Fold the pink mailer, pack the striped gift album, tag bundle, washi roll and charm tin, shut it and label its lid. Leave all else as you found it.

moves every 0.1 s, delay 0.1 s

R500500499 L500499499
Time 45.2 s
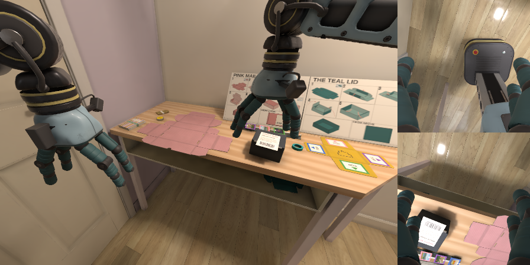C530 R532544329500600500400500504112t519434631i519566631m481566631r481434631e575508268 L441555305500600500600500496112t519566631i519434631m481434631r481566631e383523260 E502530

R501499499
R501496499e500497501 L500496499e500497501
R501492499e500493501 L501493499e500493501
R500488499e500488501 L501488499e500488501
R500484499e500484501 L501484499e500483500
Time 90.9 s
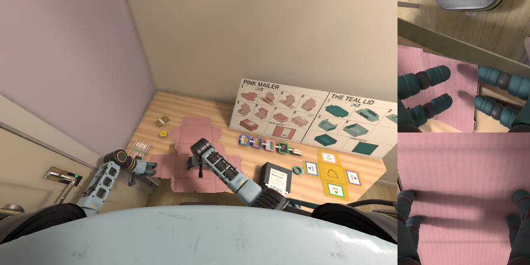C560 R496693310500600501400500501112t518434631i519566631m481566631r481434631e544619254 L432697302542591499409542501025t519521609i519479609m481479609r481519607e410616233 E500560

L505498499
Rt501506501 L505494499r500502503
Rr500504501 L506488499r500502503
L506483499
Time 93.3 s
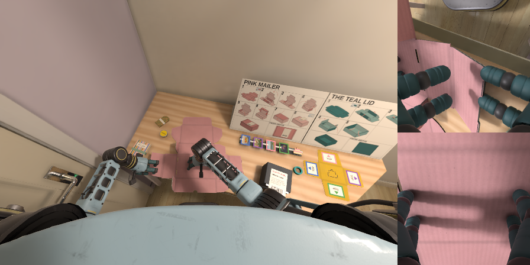C560 R497693310500600501400500501112t518434631i519565631m481565631r481433631e546619254 L438686302544590500410544501028t519523609i519479609m481479609r481524609e411615230 E500560

L557453499499500495500r500495500
Ri500497501 L567455499499500495500
Rr500504502 L578467498e530510503
L577478498500500497500t500500501e534510505
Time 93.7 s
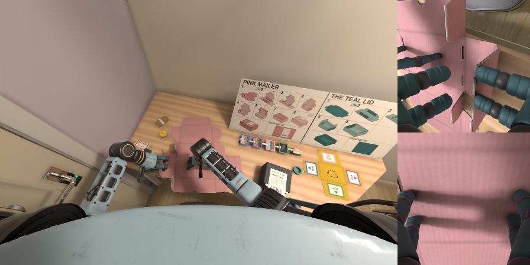C560 R496693310500600501400500501112t518434631i519566631m481566631r481434631e544619254 L454672301548588499412548501023t519518608i519479609m481479609r481519609e413616227 E500560

Ri500497502 L540484499t500501501
Rt501505503 L496484500t500502500r500500501
L475487501t500502500r500501500
Rt501504502i500496502 Lr500502500
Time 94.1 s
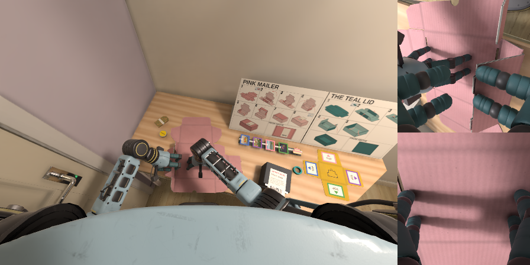C560 R495693310500600501400500501112t519435631i519567631m481567631r481434632e544619254 L465666301549587499413549501024t519520609i519479609m481479609r481518609e419618228 E500560

hold
Rr500504501 L498499500
Ri500496501 Lr500501500
L500500500
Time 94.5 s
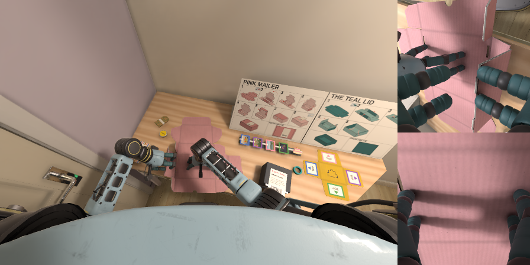C560 R496693310500600500400500501112t519434632i519566631m481566631r481434631e544619254 L461665301550587499413550501025t519520609i519479609m481479609r481521609e416617227 E500560

L495499500
Rt500504501 L469492500
L444485501e476491495
L445485501
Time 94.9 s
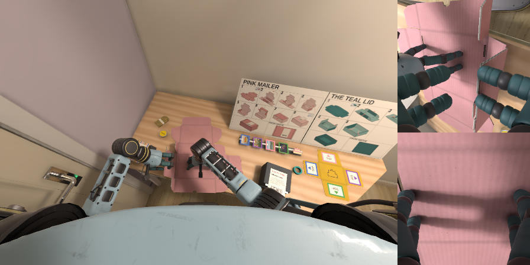C560 R496693310500600500400500501112t519434631i519566631m481566631r481434631e544619254 L457664301550587499413550501025t519521609i519479609m481479609r481521609e415617227 E500560

Rr500503501 L463490501
hold
Rm500497500
hold
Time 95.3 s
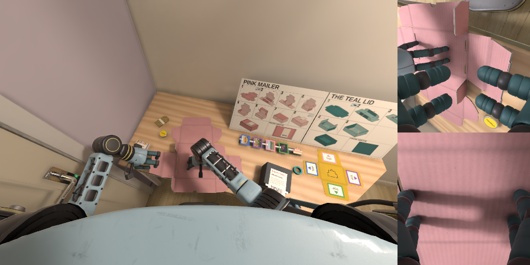C560 R496693310500600500400500501112t519434631i519566631m481566631r481434631e545619254 L445661302550587499413550501025t519521609i519479609m481479609r481521609e410615226 E500560

hold
R501494498t500513500i500487500m500487500r500513500 L510495506500500504500
R504482499500501501500m500486501 L520490513500500508500
R518474505500501506500t500512500i500487500m500486501r500513500 L529485519500500511500
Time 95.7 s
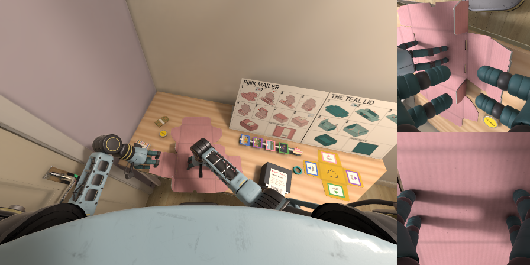C560 R496693310500600500400500501106t519440631i519562631m481561631r481438631e545619254 L446660302549587499413549501025t519521609i519479609m481479609r481521609e410615226 E500560

R536470513500501512500t500511500i500489500m500488500r500511500 L533484521500500513500
R549476522500500517500t500512496i500488498m500488497r500512498 L537490518501500514500
R555482529500500519500t500512492i500488493m500488492r500512493 L540499514501500514500
R556490536501500520500t500515484i500487487m500485485r500513487 L544511508501500515500e526507525
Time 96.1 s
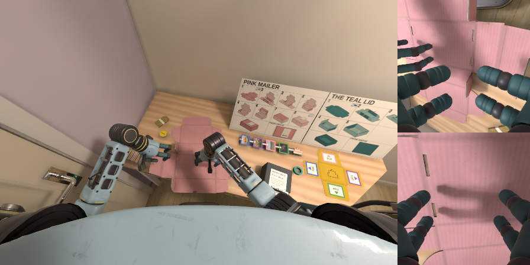C560 R505685314488599500401488502075t519456629i519547630m481545630r481454630e553620251 L456657308536593499407536501025t519521609i519479609m481479609r481521609e413617235 E500560

R554495542501500520500t500515484i500484483m500485483r500516483 L546522504501500516500e530507521
R553499544501500521500t500512487i500486485m500487486r500514485 L549528500501500517500e534506520
R550500543501500520500t500509492i500489489m500491490r500510489 L549533499501500517500e536505519
R536500532501500515500t500508496i500491493m500491494r500509493 L544539499501500516500
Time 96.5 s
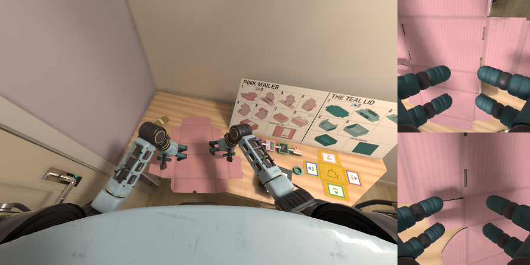C560 R521683326467594500406467502040t519473612i519529614m481528613r481471614e563618254 L469663310520598499402520501025t519521609i519479609m481479609r481521609e421619243 E500560

R521499519t500503499i500493497m500496498r500507497 L538547498501500514500
Rt500503500i500497499m500497499r500503499 L527558498501500512500
R502499501t500501499i500499499m500499499r500501499 L518563497501501509500
Rt500506496i500492495m500491495r500508495 L509550498501501506500
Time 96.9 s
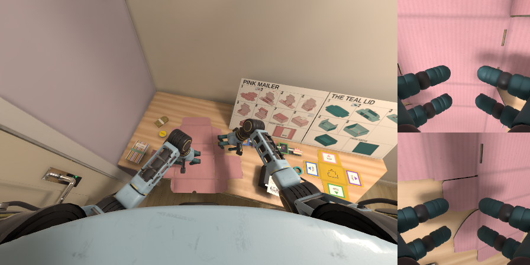C561 R528683333458591500409458501028t519478610i519522609m481523609r481478609e566616259 L480679310504600499400504501025t519521609i519479609m481479609r481521609e431620248 E500560

Rt500501499i500499499m500499499r500501499
Rt500503499i500495498m500495498r500505498
Rt500498502i500502502m500502502r500498502
L499501498
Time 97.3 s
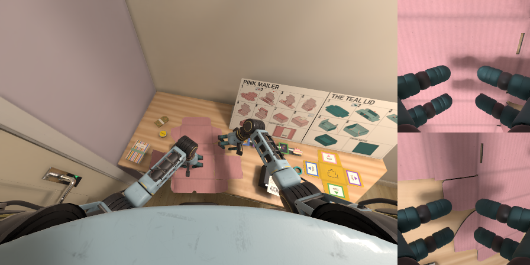C560 R528683333458591501409458501021t519481608i519518607m481519607r481482607e566616259 L482688309500600500400500502025t519521609i519479609m481479609r481521609e435620250 E500560

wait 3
L499500499
R499500499
hold
hold
Lt500502503i500498503m500498503r500501503
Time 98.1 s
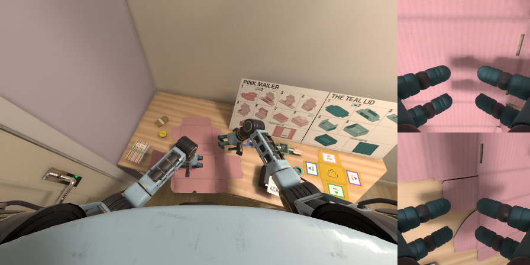C560 R528683333458591501409458501024t519480609i519520609m481520609r481480609e566616259 L482689309500600500400500502025t519521609i519479609m481479609r481521609e435620250 E500560

Lt500511513i500489513m500489513r500511513
Lt500526520i500472521m500472521r500527521
Lt500535519i500462519m500462519r500538519
Lt500533510i500466511m500466511r500534511
Lt500520502i500481503m500481503r500520503
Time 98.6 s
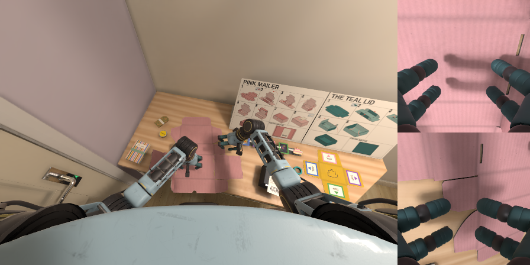C560 R528683333458591501409458501024t519480609i519520609m481520609r481480609e566616259 L482689309500600500400500502073t519545629i519456628m481456628r481543629e435620250 E500560

Lt500510499i500489500m500489500r500511499
Lt500503499
hold
R500512499 L500503499
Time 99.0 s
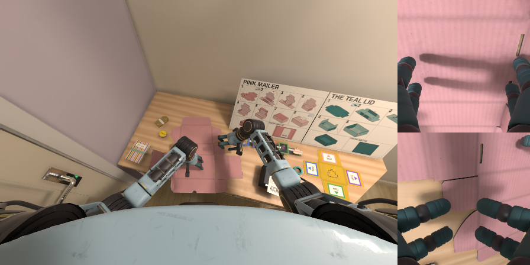C560 R528683333458591501409458501024t519480609i519520609m481520609r481480609e566616259 L482689309500600500400500502112t519566631i519435632m481435631r481565631e435620250 E500560

R500536499 L500510499500499500500
R499547499 L500516499
R498540499 L500520499
R496524499 L499517499
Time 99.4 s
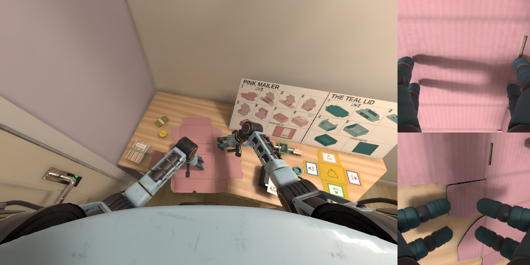C560 R528691333457590500410457501024t519480609i519520609m481520609r481480609e564616262 L482691309500600500400500501112t519566631i519433631m481434631r481566631e435620251 E500560

R494510499
R493504499 Li500501500m500501500
R493502500
R494502500 Lr500499501
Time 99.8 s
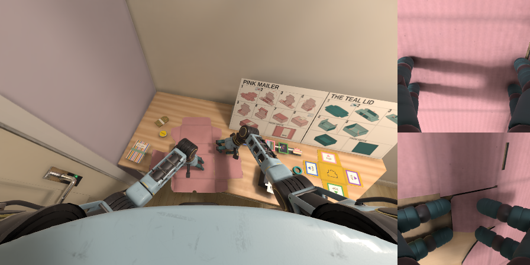C560 R527697333458591501409458501024t519480609i519520609m481520609r481480609e561615265 L482693310501600500400501501112t519567631i519433631m481433631r481567631e436620252 E500560

R495502500t500499501r500499501 Lt500499501m500501500
R496500500 Li500501500r500498501
R496497500 Lt500498501
R495493500 Li500501500m500501500r500497501
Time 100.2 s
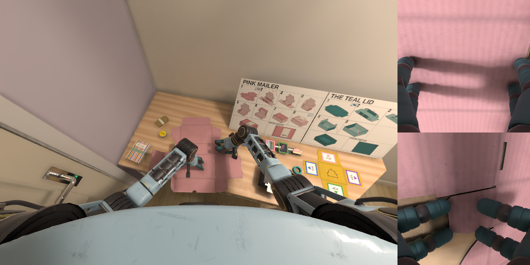C560 R526697334458591501409458501024t519480608i519520609m481520609r481480608e561615265 L482693310500600500400500501112t519567631i519434631m481434631r481568631e436620252 E500560

R495489500t500499501r500499501
R494485500r500500501 L498508498
R493482500t500501500 Lt500497501r500497501
R491481500 Li500502501m500501501r500496502
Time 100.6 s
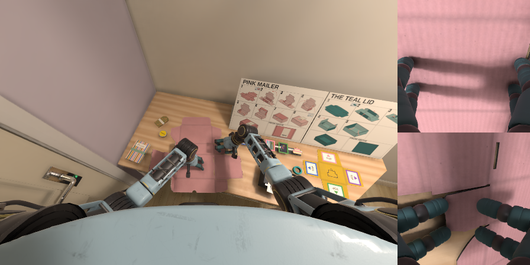C560 R525694333458591501409458501027t519477610i519520609m481520609r481477610e561616264 L482693310500600500400500501112t519567631i519433630m481434630r481567631e436619252 E500560

R488481500t500503499r500503499
R493489500r500504499
R504502499t500504498
R512515499r500504498 Lt500497502r500495502
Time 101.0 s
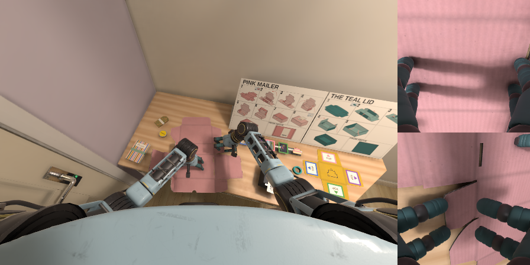C560 R523689333458591501409458501027t519477610i519520609m481520609r481477610e562616262 L482693310500600500400500501112t519567631i519434631m481434631r481567631e436619252 E500560

R515524499t500503499 Lm500502501
R512523500t500501500r500501499
R505518500t500499500r500499500 Lt500497501
R498510500 Li500503502
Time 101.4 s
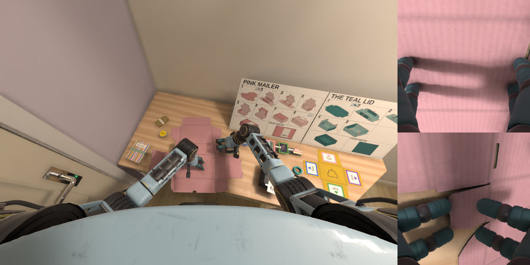C560 R527694333458591500409458501023t519481609i519520609m481520609r481481608e563615263 L482693310500600500400500501112t519567631i519433630m481433631r481567631e436619252 E500560

R493504501 Lt500496501
R491499500 Lr500495501
R491494500t500499501 Li500504502m500503502
R488487500500500501500r500499501
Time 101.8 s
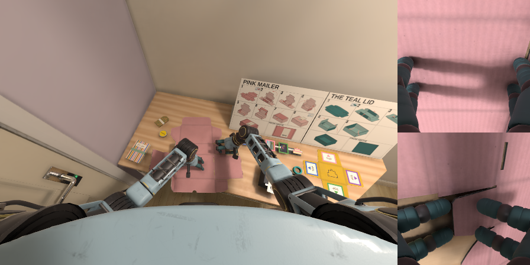C560 R526697333458591501409458501024t519480608i519520609m481520609r481480609e562615265 L482693310500600500400500501112t519566631i519433631m481433631r481566631e436619252 E500560

R480480500500500504500
R470475500500500506500t500501500
R460473500500500508500t500502500r500502500 Li500504501m500503501r500495502
R454478501500500509500 Li500504501m500503501
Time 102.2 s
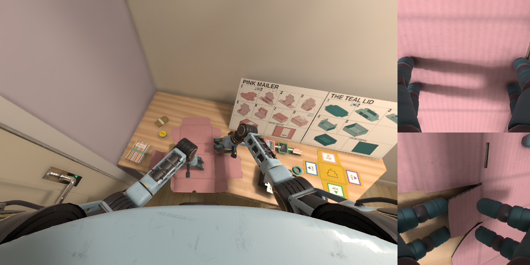C560 R521692333455589501411455501026t519478609i519520609m481520609r481478609e561616263 L482693310501600500400501501112t519567631i519434631m481434632r481567630e435620252 E500560

R452485501500500510500t500502500r500502500
R454498501500500510500r500502500 Lm500504501
R457511501500500510500
R464521501500500509500r500501500 Lr500495503
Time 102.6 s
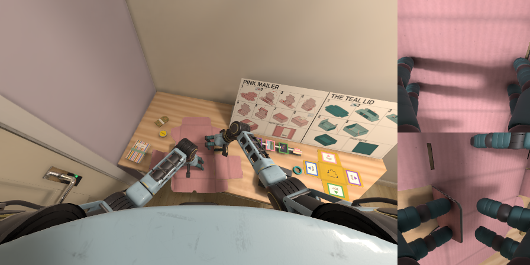C560 R508686333447585501415447501024t519480609i519520609m481520609r481480609e556616263 L482693310500600500400500501112t519566631i519433631m481433631r481566630e436620252 E500560

R474527501500500508500r500499500 Li500505502
R483525500500500506500 Lr500494503
R491518499t500499500
R497500500501500500500
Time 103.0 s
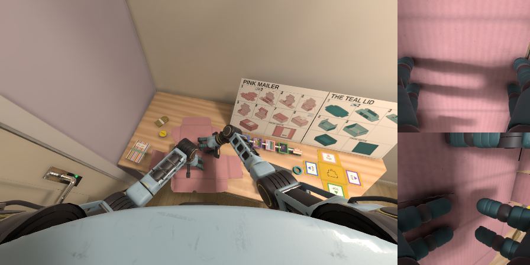C560 R498693334439579500421439501023t519481609i519520609m481520609r481480609e550614268 L482693310500600500400500501112t519566631i519433631m481433631r481567631e436619252 E500560

R500479499500500496500
R506460495500500493500t500496502r500496503e513512473
R515445488500500490500t500497501r500498501 Li500505502m500504502
R526451473500500490500t500498501
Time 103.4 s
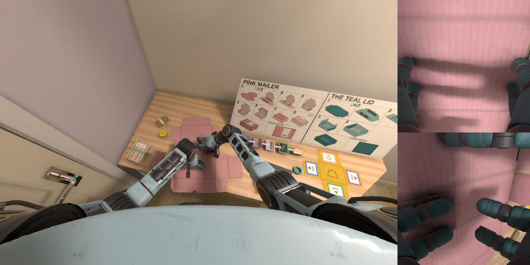C560 R498689334441581501419441501024t519480609i519520609m481520609r481480609e551615266 L482693310500600500400500501112t519566631i519433631m481434631r481567631e436619252 E500560

R534468455500500492500t500500501
R539488439499500495500t500501500r500501500 Li500506502m500505502
R540502430499500496500 Lr500493502
R534507438499500497500
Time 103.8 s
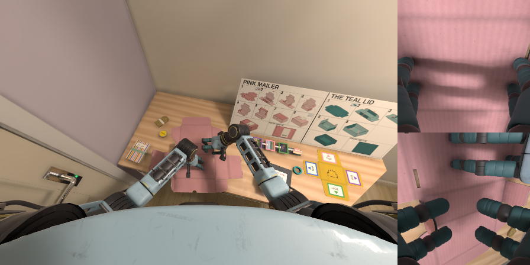C560 R507678323449586502414449501026t519479610i519520609m481520609r481479609e560619251 L482693310500600500400500501112t519566631i519433631m481433631r481567631e436620252 E500560

R522506458
hold
Lt500495502r500493502
hold
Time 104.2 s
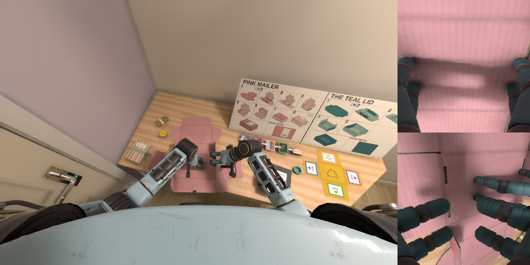C560 R515679308451587501413451501025t519479609i519520609m481520609r481480609e568619237 L482693310500600501400500501112t519566631i519434631m481434631r481566631e436620252 E500560

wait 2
Lm500506501
hold
R500500501 Li500506503
hold
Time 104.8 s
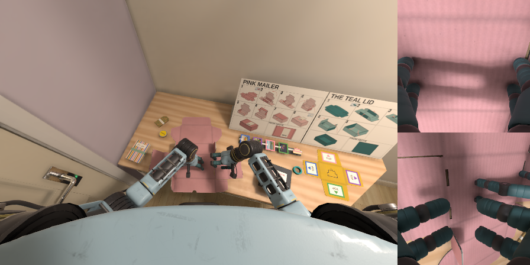C560 R516680307451587501413451501025t519479609i519520609m481520609r481480609e568619236 L482693310500600500400500501112t519566631i519433631m481434630r481566631e436619252 E500560

Li500507503m500505503
hold
hold
R509509479500500498500e504498480
R518518457500500496500e511493461 Lm500506502
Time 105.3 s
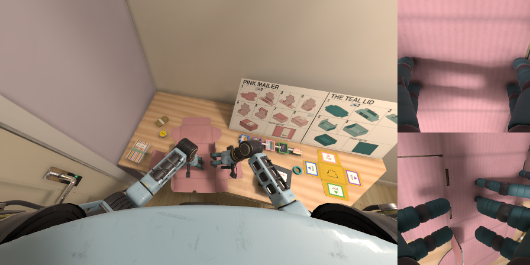C560 R516680307451587501413451501025t519479609i519520609m481520609r481480609e568619236 L482693310500600500400500501112t519566631i519433631m481434631r481566631e436619252 E500560

R526525438500500494500e517487446 Lr500493503
R528528434500500494500e518483446
R524534450500500495500
R518538471 Li500507502r500493503
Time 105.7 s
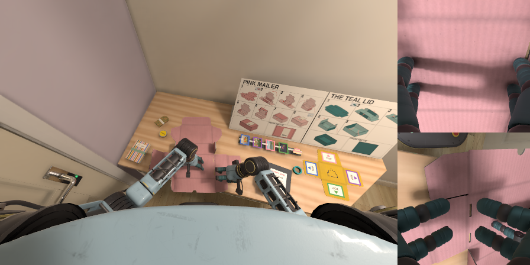C560 R523687290456590501410456502025t519479609i519520609m481520609r481480609e572616223 L482693310500600500400500501112t519566631i519434631m481434631r481566631e436619252 E500560

R509533488
R502524497 Li500507502
R497512500
R494506501 Lt500495501
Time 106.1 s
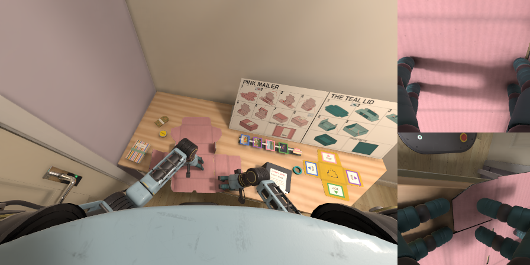C560 R527697285457590501410457502025t519479609i519520609m481520609r481480609e573614219 L482693310500600500400500501112t519566631i519434631m481434631r481567631e436620252 E500560

R493503500
R492502500
R493502500r500499501
Rr500498501
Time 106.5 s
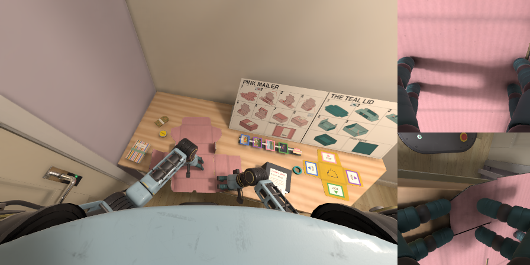C560 R525697285458591501409458501024t518480608i519520609m481520609r481480608e572615220 L482693310500600501400500501112t519566630i519434631m481434631r481567631e436620252 E500560

R495499500 Lt500496502
R495495500t500499502
R495491500t500499502 Lr500492502
R495487500r500500501
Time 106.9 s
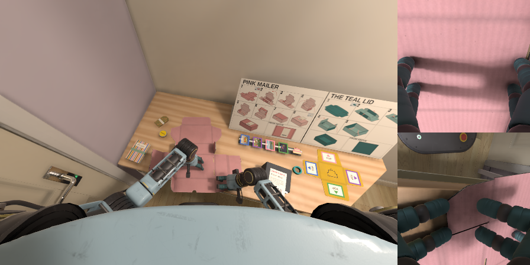C560 R524696285458591501409458501026t519478610i519520609m481520609r481478609e572615220 L482693310500600501400500501112t519567631i519434631m481434631r481567631e436620252 E500560

R493484500
R491482500t500502499 Lt500495503
R489482501 Lr500492503
R489484501t500504498r500503499 Lr500491503
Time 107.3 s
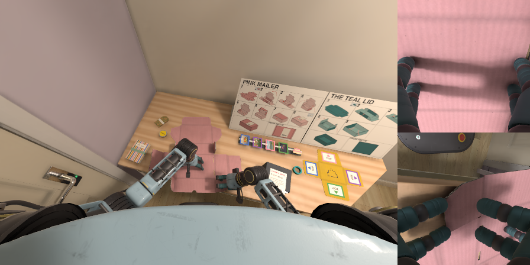C560 R523691285458591501409458501028t519476611i519520609m481520609r481477610e572614219 L482693310500600500400500501112t518567631i519434631m481434631r481566631e435620252 E500560

R498496500 Lt500494502i500506503
R508509500t500505498r500503499e501500500
R514521500r500503499
R513525500 Lm500505502r500492503
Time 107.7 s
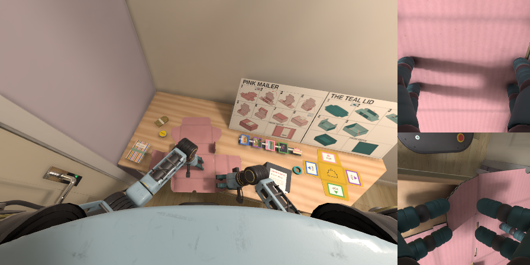C560 R524690285458591501409458501024t519480609i519520609m481520609r481479609e573614218 L482693310500600500400500501112t518566632i519434631m481434631r481566631e436619252 E500560

R508521501t500499500r500499500
R502514501r500499500 Lt500495501
R496507501
R492501501
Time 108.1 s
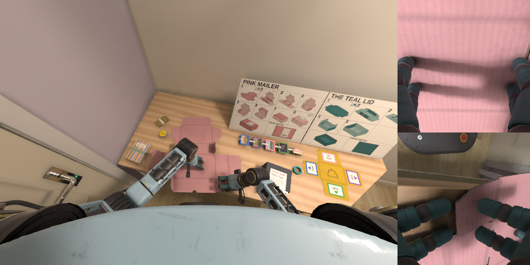C560 R526697285457590501410457501024t518480609i519520609m481520609r481480609e573615220 L482693310500600500400500501112t518566631i519433631m481434631r481566631e436619252 E500560

R491496500
R490491500t500499501r500499501 Li500508502r500493503
R484484501500500502500
R475478501500500505500 Lt500496502
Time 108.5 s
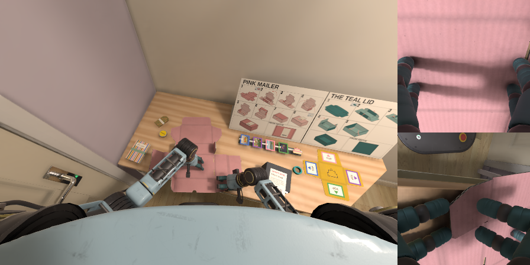C560 R524695285458591501409458502026t519478609i519520609m481520609r481478609e572615220 L482693310500600500400500501112t518566631i519434631m481434631r481566631e436619252 E500560

R464474501500499507500
R455475501500500509500t500502500r500503500e484504498 Lm500505502
R453481502500500509500e481505500
R453491501500500510500t500501500e478506503 Lr500491503
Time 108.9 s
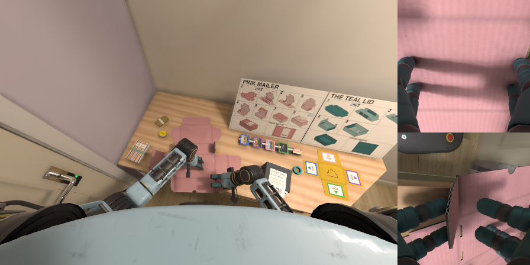C560 R514688286452588501412452501025t519479609i519520609m481520609r481479609e570615219 L482693310500600501400500501112t518566631i519434631m481434631r481566631e436620252 E500560

R455505501500500510500t500501500e478507507
R460516501500500510500e479507510
R469525501500500509500e482506512
R478527501500500507500 Li500507503r500492503
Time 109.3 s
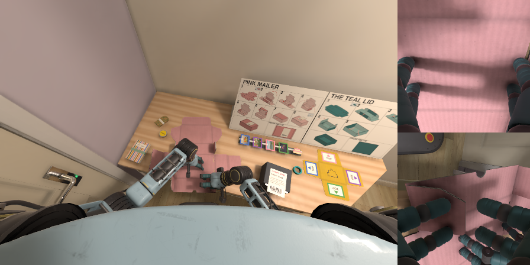C560 R501689286443582501418443501024t519480609i519520609m481520609r481480609e564617220 L482693310500600501400500501112t518566631i519434631m481434631r481566631e436620252 E500560

R487522500500500505500r500499500 Lt501495502
R494511500500500502500 Li500507503
R499489500500500498500t500498501
R502469501500500495500t500496502
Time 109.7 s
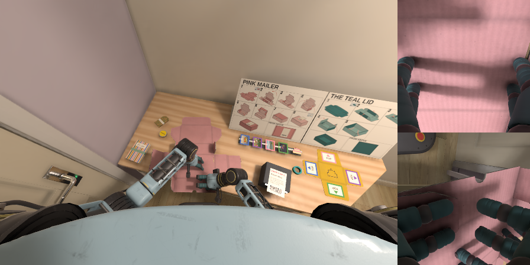C560 R497694286439579501421439501021t518483607i519520609m481520609r481482607e560618223 L482693311500600501400500501112t519566631i519434631m481434631r481566631e436620253 E500560

R510452507500500492500t500496502r500496502
R518446512500500490500t500499501r500499501e510497496
R517458512499500491500 Lt500495501
hold
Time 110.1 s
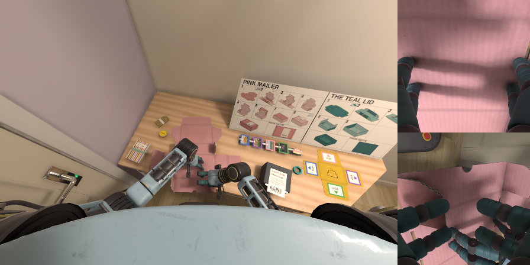C560 R500681288445584501416445501025t518479609i519520609m481520609r481479609e563617221 L482693310500600501400500501112t519566631i519434631m481434631r481566631e436620252 E500560

Lr500492502
R502497502
R501499501500500500500 Lt500496502
Lr500493502
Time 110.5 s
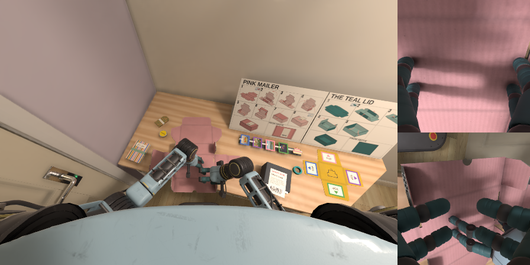C560 R502677289449586501414449501025t518479609i519520609m481520609r481479609e564617221 L482693310500600501400500501112t519565631i519434631m481434631r481566631e436620252 E500560

hold
hold
R515500517 Lr500493503
R531499533500500499500 Lm500506502
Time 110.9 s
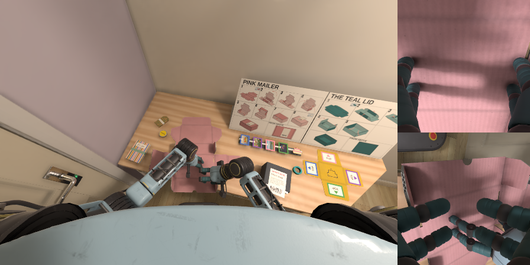C560 R502677289448586501414448501025t518479609i519520609m481520609r481479609e564617221 L482693310500600500400500501112t519566631i519434631m481434631r481566631e436620252 E500560

R544499547
R550501550500500498500 Lt500496502
R554508540500500497500e516500528 Li500508502
R558517527500500496500e517498518
